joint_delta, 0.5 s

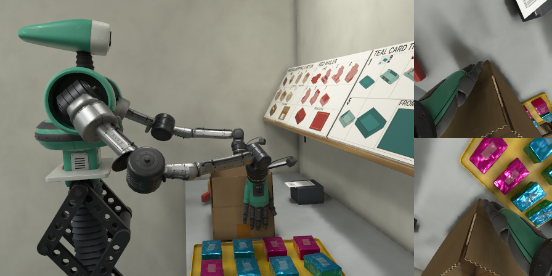R joints 38 35 -32 72 73 -81 111, 548 -185 133, 14 91 -38, -5 -38 -92, 26, tips 56 104 74, 27 144 97, 4 146 109, -17 141 101, -40 123 85. L joints 59 10 -48 38 74 -80 96, 581 24 127, -15 -91 -39, -6 -38 92, 25, tips 56 -104 74, 27 -140 101, 4 -149 107, -18 -144 99, -40 -123 85. Torso joints 367. Base. Camera 188 -1260 503, 18 97 -14, 98 -19 -6

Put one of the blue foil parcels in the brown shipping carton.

R497504505497505499493503t500500500i500500499m500507493r500504496l500500500 L500504504497504498492504t500500500i500497497m501496496r500499499 B500500500
